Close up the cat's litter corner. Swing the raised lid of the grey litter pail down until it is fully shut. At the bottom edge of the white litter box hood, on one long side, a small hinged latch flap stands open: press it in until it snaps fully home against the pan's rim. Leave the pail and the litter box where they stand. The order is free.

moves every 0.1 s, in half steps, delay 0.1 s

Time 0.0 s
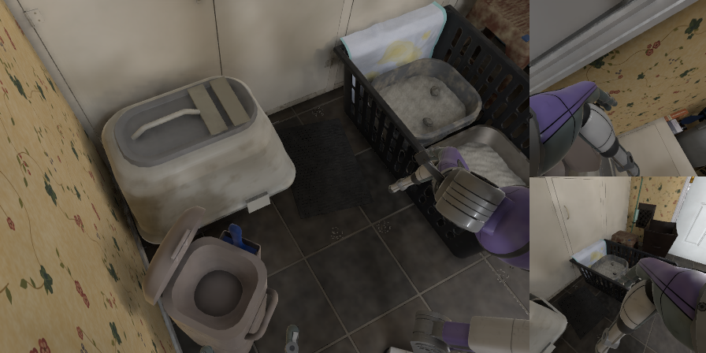C560 R574671353465587535574503567096t515488623i521606624m504606625r487607622e641652301 L497645270477491597597489521096t515512623i521394624m504394625r487393622e598652196

hold
R498500501
R492496506505500504500
R481490515513500506500
R467484526522498511500e486506504
R452474534529496515500e480506504
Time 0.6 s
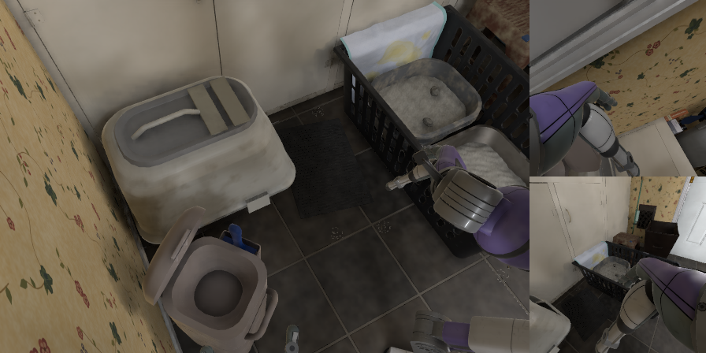C560 R571669355462583540574501567096t515488623i521606624m504606625r487607622e639653302 L497645270477491597597489521096t515512623i521394624m504394625r487393622e598653196

R441464537536494519500e474508509
R426452538543490523500e471510512
R412438536550486528500e464510514
R398424528555480531500e459510517
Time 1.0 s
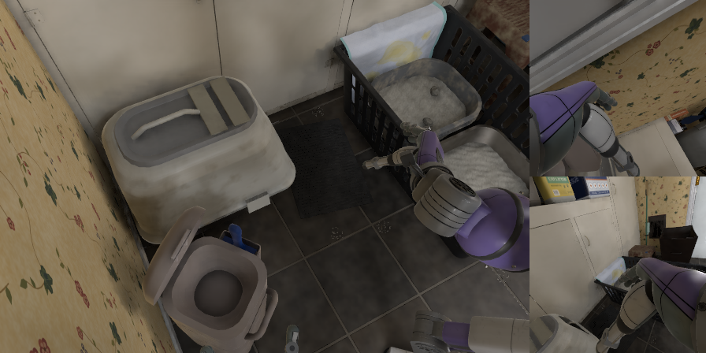C560 R559661363451566556571493570096t515488623i521606624m504606625r487607622e634655303 L497645270477491597597489521096t515512623i521394624m504394625r487393622e598652196

R386414512559472532500e457510518
R373404491564464532500e452510521
R364402467565454528500e447508524
R357408440564446523500e446504526
